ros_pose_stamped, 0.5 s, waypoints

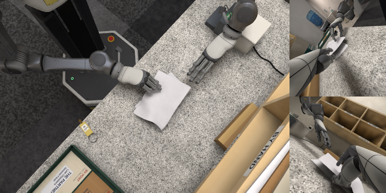R 481 -21 35, 67 19 -72, 69 20 70, 20, tips 14 25 134, 17 76 135, 6 47 80, -11 43 71. L 591 195 58, 25 -8 -96, 18 98 -4, 39, tips 30 -105 101, 29 -155 104, 5 -165 110, -19 -156 105. Camera 623 -233 953, -15 17 -97, 75 66 -1
right_pose: {position: {x: 0.4810, y: -0.0205, z: 0.0355}, orientation: {x: 0.557, y: 0.741, z: 0.301, w: 0.226}}
right_gripper: {position: 0.0199}
right_thumb: {thumb_x: 0.0144, thumb_y: 0.0253, thumb_z: 0.1339}
right_index: {index_x: 0.0165, index_y: 0.0758, index_z: 0.1355}
right_middle: {middle_x: 0.0065, middle_y: 0.0469, middle_z: 0.0799}
right_ring: {ring_x: -0.0109, ring_y: 0.0429, ring_z: 0.0711}
left_pose: {position: {x: 0.5913, y: 0.1948, z: 0.0576}, orientation: {x: 0.086, y: 0.987, z: -0.029, w: 0.131}}
left_gripper: {position: 0.0393}
left_thumb: {thumb_x: 0.0304, thumb_y: -0.1046, thumb_z: 0.1011}
left_index: {index_x: 0.0289, index_y: -0.1550, index_z: 0.1044}
left_middle: {middle_x: 0.0049, middle_y: -0.1653, middle_z: 0.1098}
left_ring: {ring_x: -0.0188, ring_y: -0.1565, ring_z: 0.1051}

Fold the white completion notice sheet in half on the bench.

right_pose: {position: {x: 0.4807, y: -0.0208, z: 0.0381}, orientation: {x: 0.554, y: 0.736, z: 0.312, w: 0.232}}
right_gripper: {position: 0.0116}
right_thumb: {thumb_x: 0.0157, thumb_y: 0.0307, thumb_z: 0.1339}
right_index: {index_x: 0.0166, index_y: 0.0689, index_z: 0.1356}
right_middle: {middle_x: 0.0064, middle_y: 0.0472, middle_z: 0.0801}
right_ring: {ring_x: -0.0109, ring_y: 0.0435, ring_z: 0.0705}
left_pose: {position: {x: 0.5913, y: 0.1946, z: 0.0577}, orientation: {x: 0.086, y: 0.987, z: -0.029, w: 0.130}}
left_gripper: {position: 0.0392}
left_thumb: {thumb_x: 0.0306, thumb_y: -0.1043, thumb_z: 0.1014}
left_middle: {middle_x: 0.0048, middle_y: -0.1650, middle_z: 0.1105}
left_ring: {ring_x: -0.0192, ring_y: -0.1561, ring_z: 0.1054}
